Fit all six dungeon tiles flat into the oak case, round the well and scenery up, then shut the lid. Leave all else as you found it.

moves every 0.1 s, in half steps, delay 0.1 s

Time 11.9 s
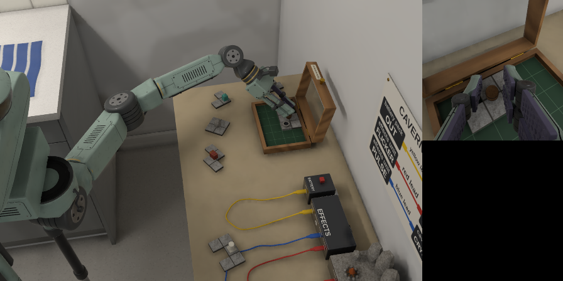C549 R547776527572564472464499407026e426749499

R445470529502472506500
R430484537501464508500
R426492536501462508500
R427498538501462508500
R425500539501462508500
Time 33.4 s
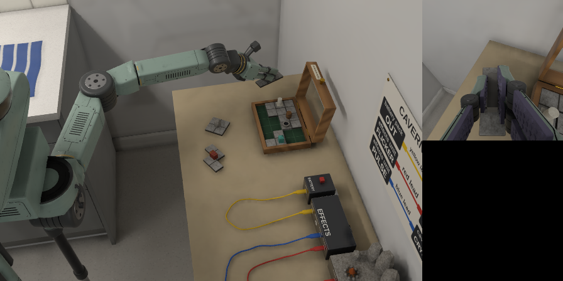C549 R536771561567561543554500416011e410732503

R492496462500458500500e517456489
R492498460498458501500
R492500462498460501500
R492500462500460500500
R492500462500458500500
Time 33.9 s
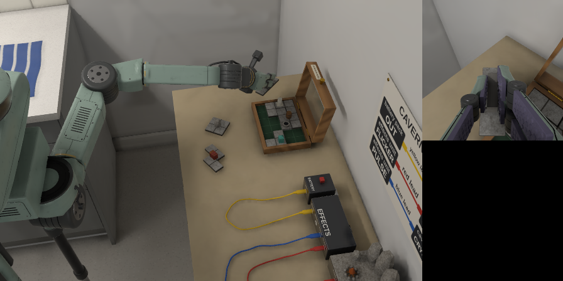C549 R533770551547561564580500440011e414722501

R491500463500458500500
R491500463498458501500
R492502460498458501500
R492502460498458501500
R492504462500460500500
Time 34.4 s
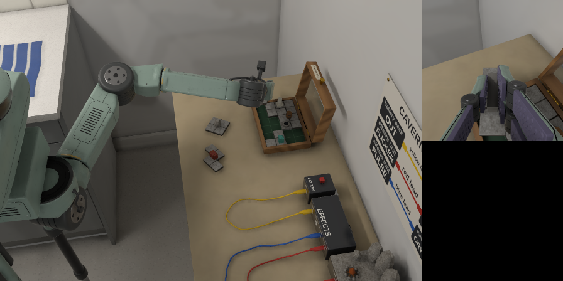C549 R531769540518561577597499477011e430720496

R491504465501460502500
R492508467499462503500
R493510469498468501500
R494516472500474500500
R496526482500482500500
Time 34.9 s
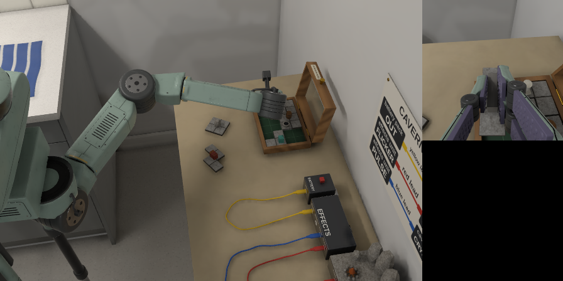C549 R529771532496561579600500506011e441722491

R498534490498488501500
R499530496
R500520500
hold
hold
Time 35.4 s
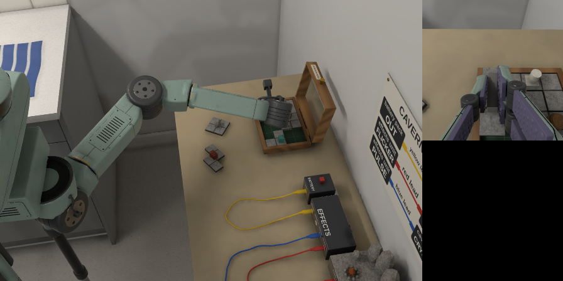C549 R529777531490561578599500513011e446726489

hold
hold
R500506500
R502510499
R502514499
R500514500
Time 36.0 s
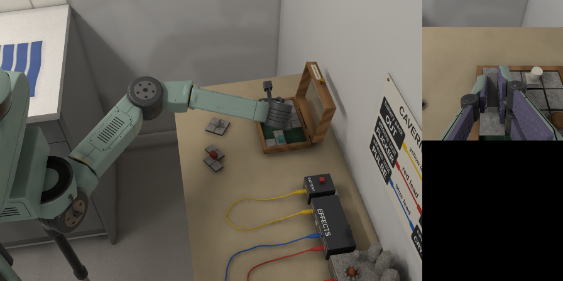C549 R529779530490561578599500513011e446727489

R498512501
R498508501
R498506501
R500506500
hold
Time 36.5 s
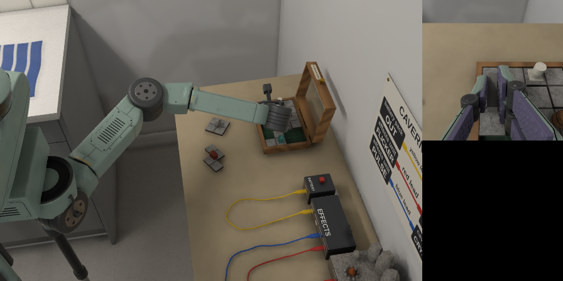C549 R529782531490561578599500513011e446728489

hold
hold
R500500500502500499510
R500500500502500499509
hold
hold
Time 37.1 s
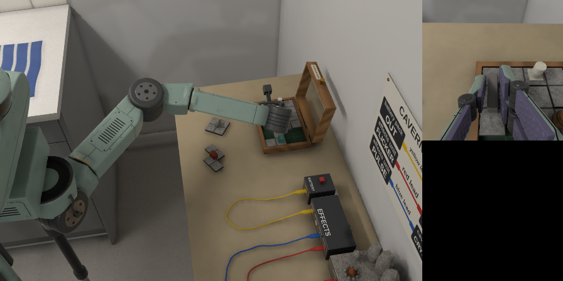C549 R529782530490561579599499513020e446728489

R500494500
R500482500
R493468498
R482454496498504501500
R458456490498510501519
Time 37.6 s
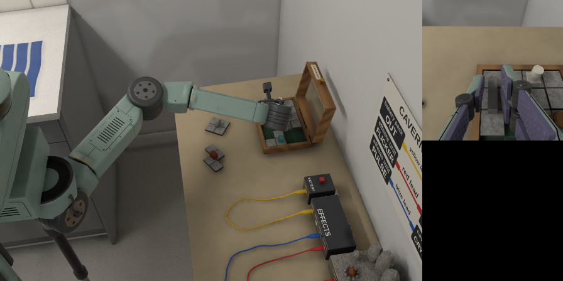C549 R528777530490561579599500513020e444725490

R427468482496518501500
R406486475496522500500
R397494474496524500500
R399502474496524501500
R404508476494522502500
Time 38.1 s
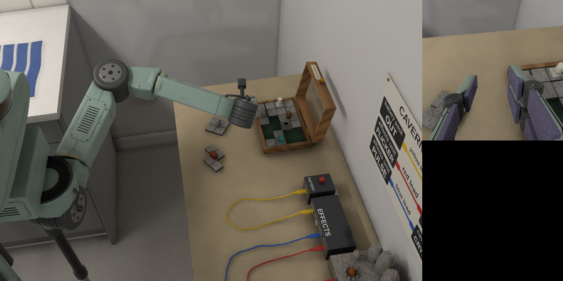C549 R507771524505563578600499494039e414715499

R420514479496518501500
R441524484496514501500
R464528490496508501500
R484526497
R496516500
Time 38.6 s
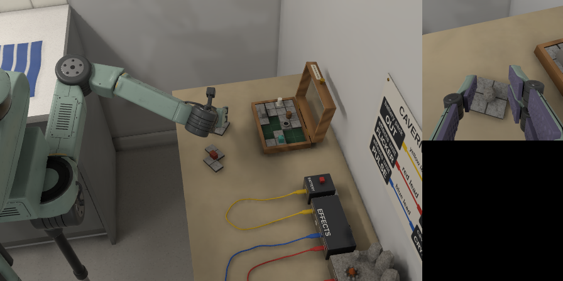C549 R491776520515565575598500481039e398715501

R500508500
hold
hold
R500514506500500500497
R502528512e505508502
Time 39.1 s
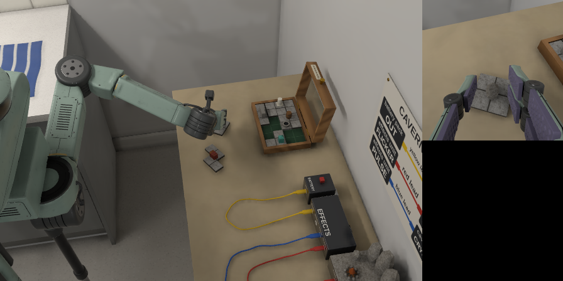C549 R491778520515565575598500481039e398716501

R502534512
R503530508
R502526506
R501518504
hold
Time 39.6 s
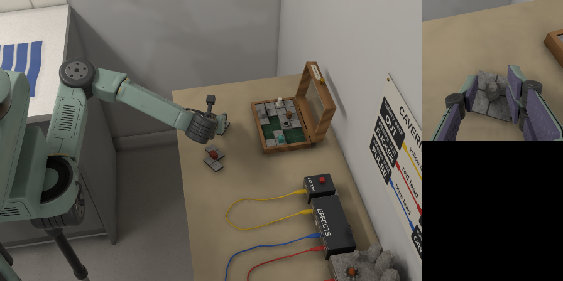C549 R491785522515565575598500481036e399720502

hold
R500500500500500500478
hold
hold
hold
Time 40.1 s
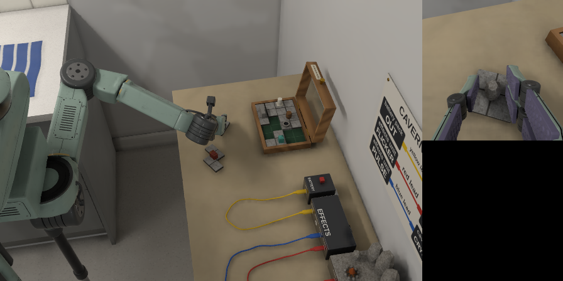C549 R491786522515565575598500481027e399720502

hold
hold
R500498500
R500488500500500500494
R502474499500502500500
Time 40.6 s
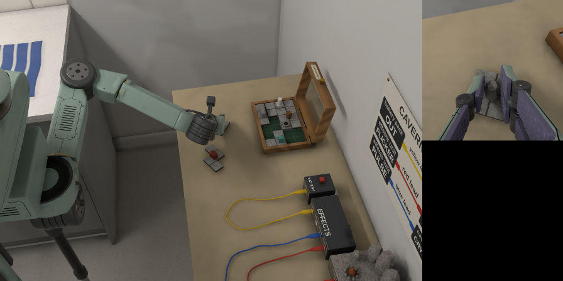C549 R491785522515565575598500481019e399719502

R509450497500504500500
R521434494500510500500
R545438488500520500500
R565454480500530500500
R578472475500538500500
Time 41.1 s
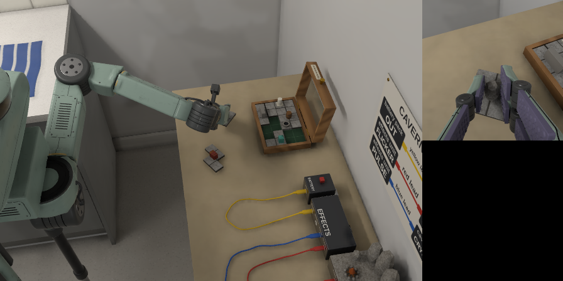C549 R500771520525565572594500467019e399713500

R581486476502540499500
R581494476502540499500
R583498476500540500500e522508501
R582500474499540498500e522510501
R582500474499540498500e526516501
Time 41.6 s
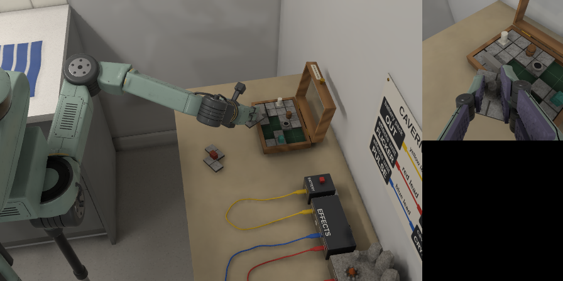C549 R519769514546565560579501439019e404715500

R581502476499540498500e526518501
R581502476499540498500
R577504478500538500500
R573506477502536499500
R563510481501532497500
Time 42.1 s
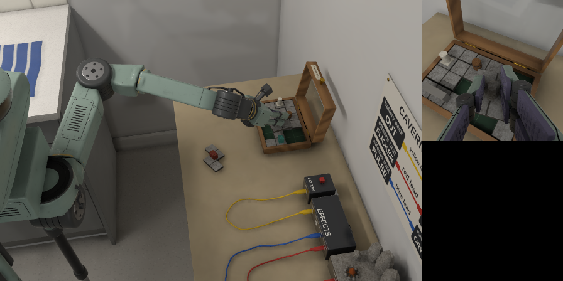C549 R542770508565565539551501414019e414719500

R554516484499526498500
R536526489499518498500
R518534496500510500500
R506532498
R500518500
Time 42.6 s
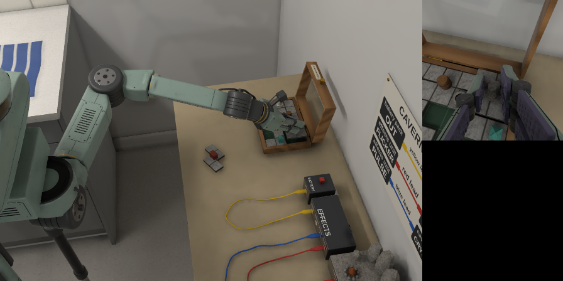C549 R551776506570565529538500408019e419725500

R499508498
R500504500
hold
hold
R500504500e504496499
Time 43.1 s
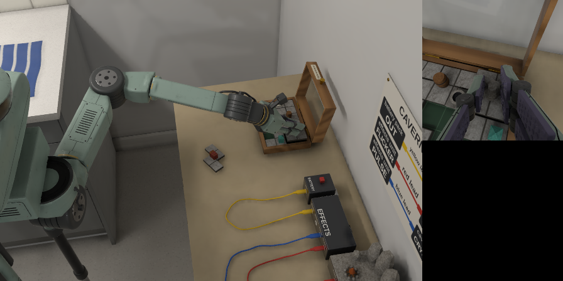C549 R551778506570565529538500408019e419726501

R500510500498498501500e504498499
R500514500
R498516501
R500512500
R500508500
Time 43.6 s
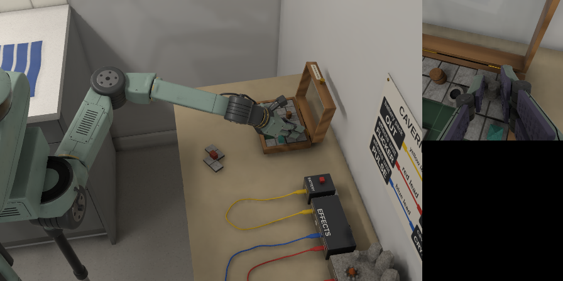C549 R551781506570565529539499408019e419727501

R500506500
hold
R500502500
hold
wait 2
R500500500500500500510
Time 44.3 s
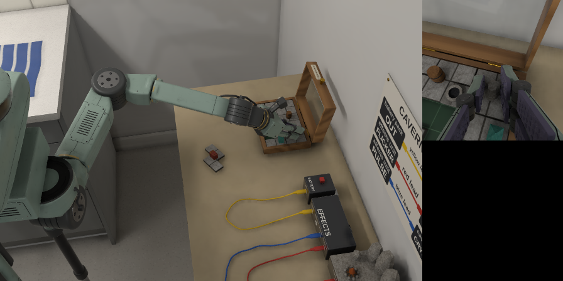C549 R551782506570565529539499408019e420728501

R500500500500500500509
hold
hold
hold
hold
R500494500
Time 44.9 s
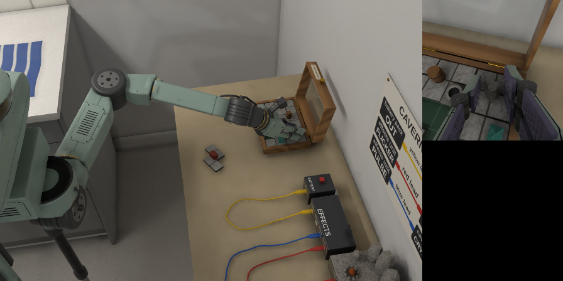C549 R551782506570565529539499408028e420728501

R500482500
R491468499501500502500
R479456495499498503500
R455458489498494505511
R425470481495490510500e453454500
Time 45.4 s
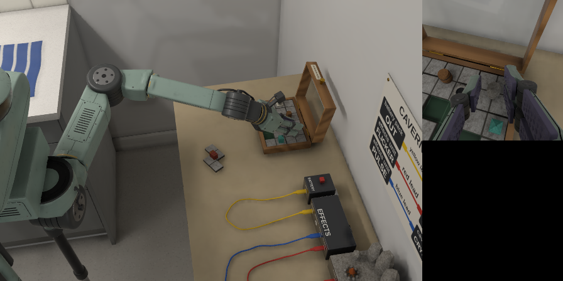C549 R548775505569566530540499408028e418724500

R400484477495488515500e438450500
R390492475493486515500e431454498
R390498473491486516500e433468497
R390502473491486516500e433498504
R390502475491486516500e432502502
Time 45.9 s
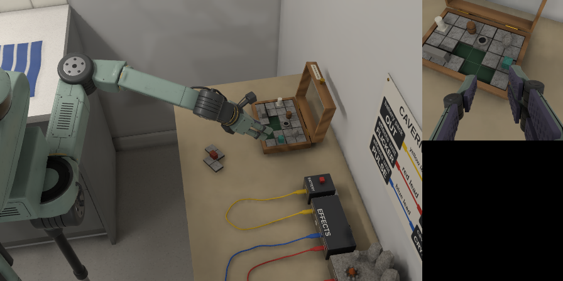C549 R521771498557575533550500414039e401713500

R388504473489486517500e430492496
R392506474491486516500
R402510477490488514500
R416518480492488512500
R439524484493490509500
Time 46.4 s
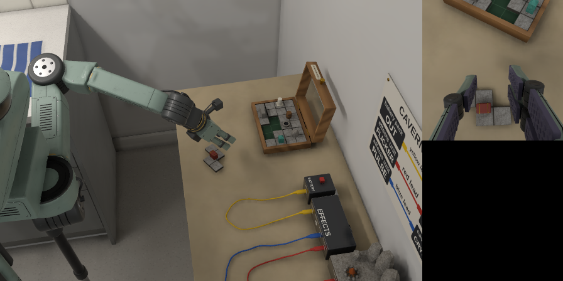C549 R492773490542585532561500421039e380711498

R462528491
R482526496498498505500
R496516500
R500508500
R500502500
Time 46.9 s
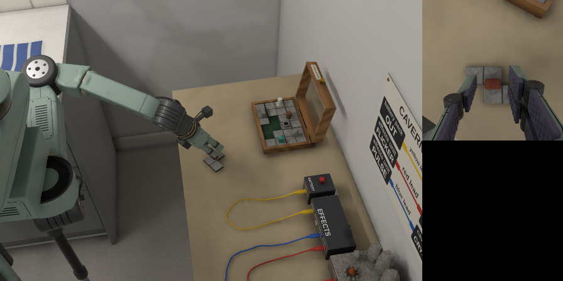C549 R487778489539587532563500422039e378712498

hold
hold
R503514503500500500496
R506526504
R508534504
R506530504
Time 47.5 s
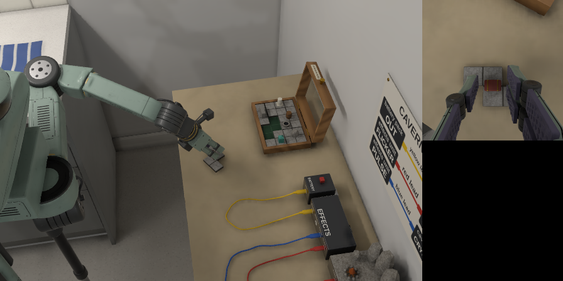C549 R488782490539587532563500422035e379714499

R503524503
R503516501
hold
R500502500
hold
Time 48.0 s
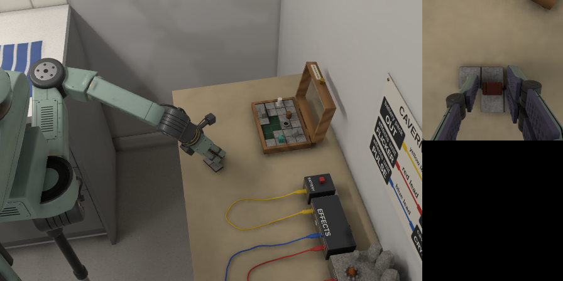C549 R488786490539587532563500422035e381717500

R500500500500500500480
hold
hold
hold
hold
hold
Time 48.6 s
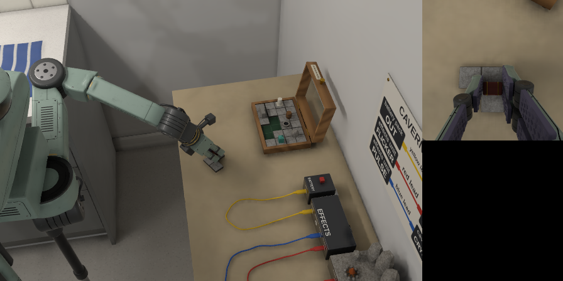C549 R488786490539587532563500422023e381717500

R500494500500500500492
R500484500
R503464503500502500500
R511444507500504500500
R532436516500510500500
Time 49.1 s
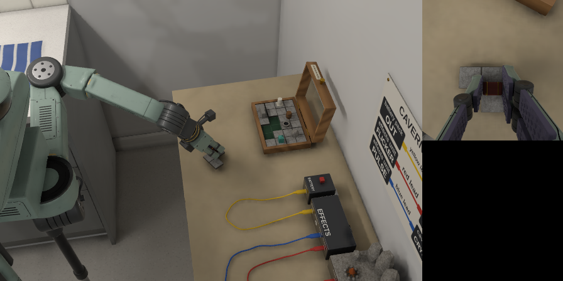C549 R489779491539587531562500422023e380713499

R559444532500520500500
R582460542500528500500
R593476549499530498500
R595490550501532497500
R594498553501532497500
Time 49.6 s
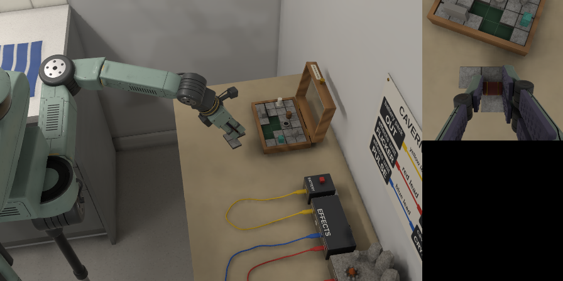C549 R507770500544587522545500410023e389714500

R592502551501530497500
R588504548502530499500
R577510542502526499500
R566516535502522499500
R546524526501516497500
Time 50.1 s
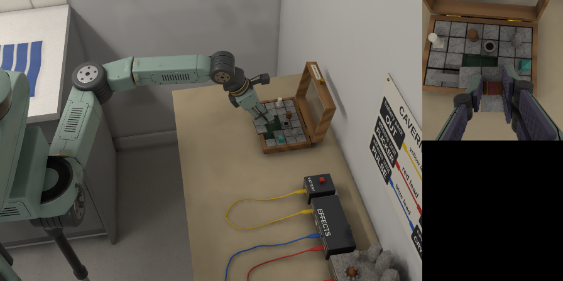C549 R531772514549587508518499402023e411725502

R527530516
R511532507502504499500
R503522501
R500512500
hold
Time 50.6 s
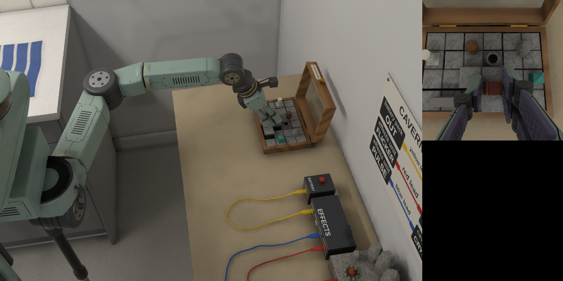C549 R535778516550587507513500401023e415729502

hold
hold
R499506498
R499512498
R499516498
R498514501
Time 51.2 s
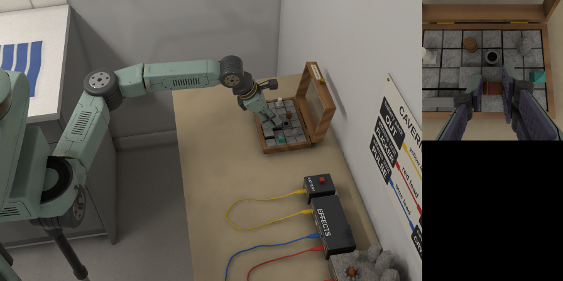C549 R535780516549587507513500401023e414730502

R498512501
R501508502
R500506500
R500504500
hold
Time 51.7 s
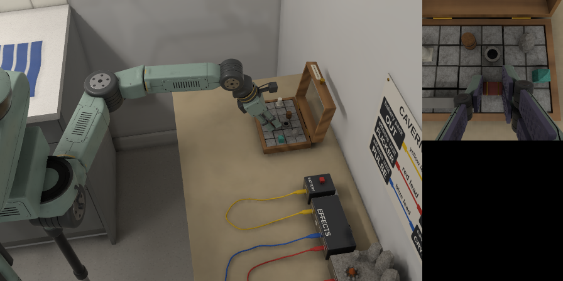C549 R535782516549587507513500401023e414731502

hold
hold
R500500500502500499510
R500500500502500499509
hold
hold
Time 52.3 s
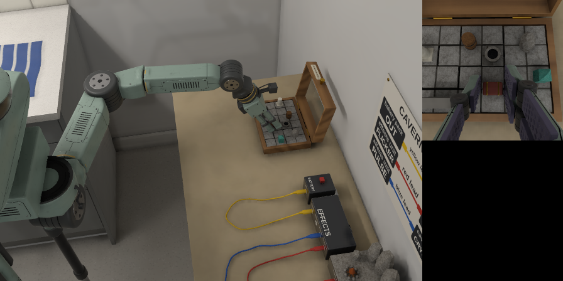C549 R535782516550586507513501401032e414731502

R500494500
R500484500
R500466500
R500442500
R503420501500500500508
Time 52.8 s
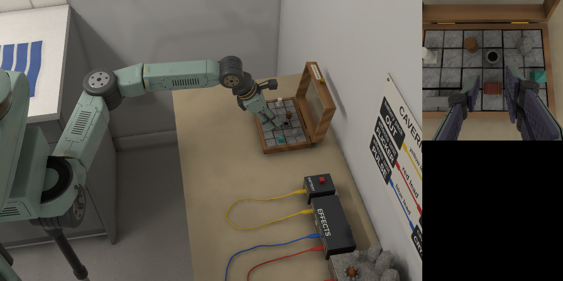C549 R535777516550586507513501401032e414730502

R504406500
R509398501
R514396503499500498500
R525402505
R542406510500500496500
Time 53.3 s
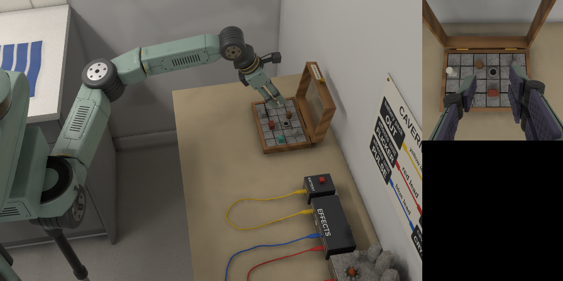C549 R538749517550586507513500401040e420717498

R562426513501500491500
R582454521502500489500
R594478523502498489500
R591496522502498489500
R575506519502498489500
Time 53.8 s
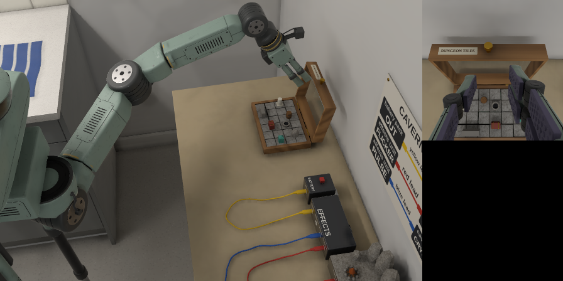C549 R558738522557582507513500401040e442715488

R559510516503500490500
R543514514
R524514508
R510512505501498497500
hold
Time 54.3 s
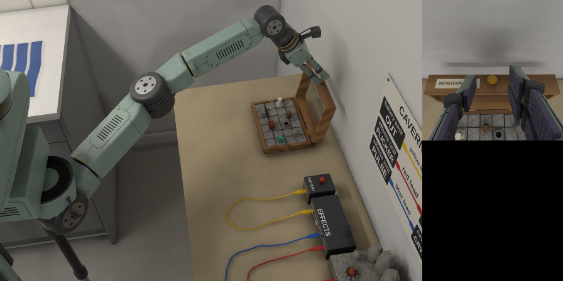C549 R568740524561579508513500401040e452718482

hold
hold
R506510500
R511520500500500500494
R513524501
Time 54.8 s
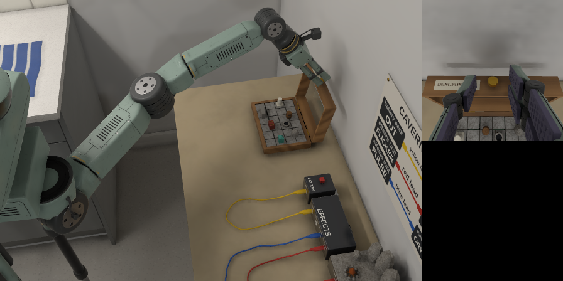C549 R569743524561579508513500401040e453719481

R511518502500500500486
R509514501
R506510500
hold
hold
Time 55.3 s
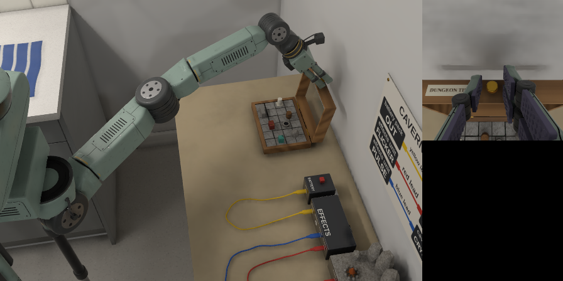C549 R571746525561579508513500401026e456720480

R502504499500500500485
hold
hold
hold
R500502500
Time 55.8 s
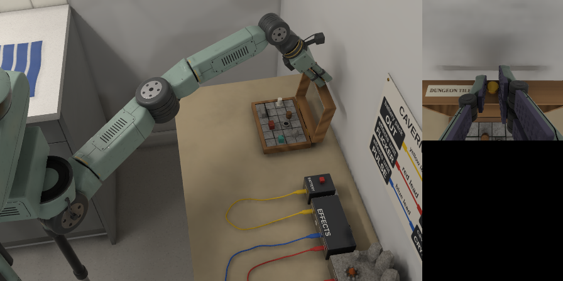C549 R571746525561579508513500401015e456720480

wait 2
R493500498
R484498497
R471496496500500500500
R457496494501500497500
R440498493500500496500
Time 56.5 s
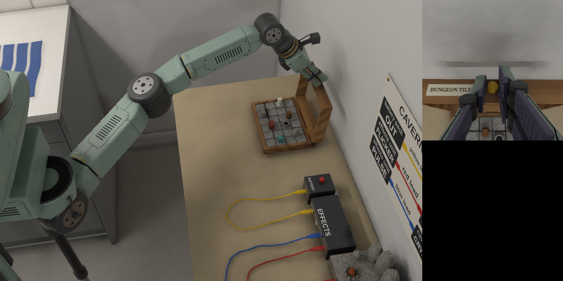C549 R566745524562578509514501401015e446720487

R424502492500502496500
R416510491498502494500
R416520491499500492500
R416530491500500489500
R417540490500500489500
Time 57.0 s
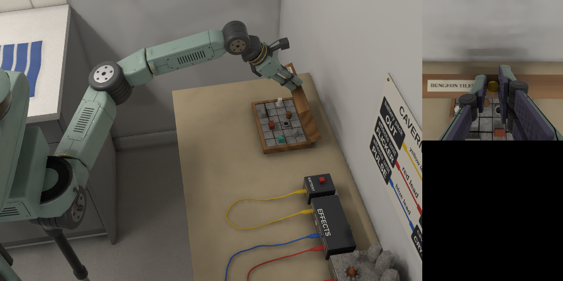C549 R545747521569572510514500401015e415722501

R424548492501500487500
R431556492501502485500
R436564494501502480500
R443568496502500478500
R454568496502500478500
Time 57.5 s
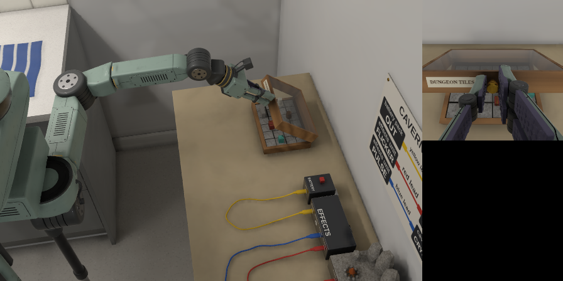C549 R526761519580559511513500401015e388735504

R463566497502500478500
R473560497502500478500
R478556498502500478500
R487546499501502480500
R489540500503502484500
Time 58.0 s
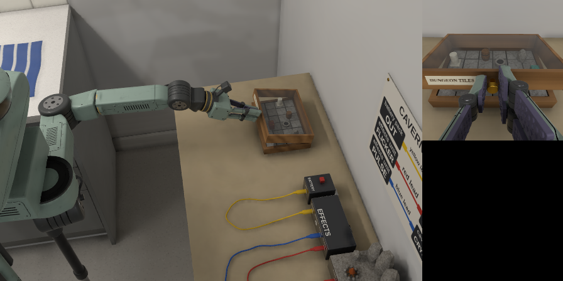C549 R519775518589544512514500401015e376751502

R494532500501500487500
R496524500500500489500
R497518499502500493500
R500512500500500496500
R500504500
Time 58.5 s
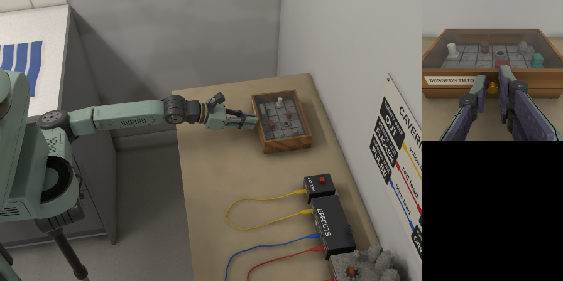C549 R518782518593534512513500401015e371764498

R500504500
hold
hold
R500504500500500500511
hold
hold
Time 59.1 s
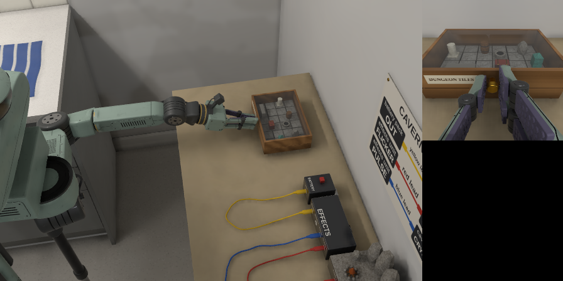C549 R518782517593534512513500401021e371765497

R500498500
hold
hold
R494498500500500500534
R480496499
R462482495500500506500
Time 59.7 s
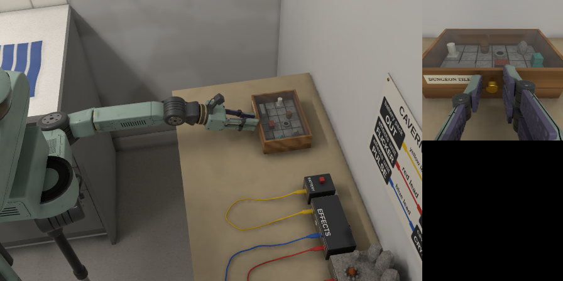C549 R517782517593534512513500401028e369765497

R444460493499500513500
R442440494498500522500e459398505
R454426496496500529500
R475426496495500532500
R489436498496500529500
